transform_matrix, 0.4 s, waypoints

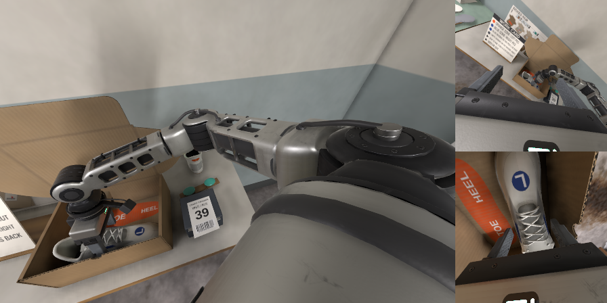R 448 56 83, -1 21 -98, -86 49 12, 77. L 252 303 488, 82 -31 -48, -17 -94 31, 110. Base. Head -48 44. Camera 95 -61 551, 48 -54 -69, -75 -67 0
right matrix: -0.506 -0.862 -0.012 0.448 -0.844 0.492 0.214 0.056 -0.179 0.119 -0.977 0.083; gripper: 0.077
left matrix: 0.545 -0.172 0.820 0.252 0.172 -0.935 -0.310 0.303 0.820 0.310 -0.480 0.488; gripper: 0.110
base: 0.000 0.000 0.000
head: -0.842 0.760

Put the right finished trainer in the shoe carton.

right matrix: -0.517 -0.856 -0.010 0.445 -0.838 0.504 0.208 0.049 -0.173 0.116 -0.978 0.157
head: -0.840 0.760
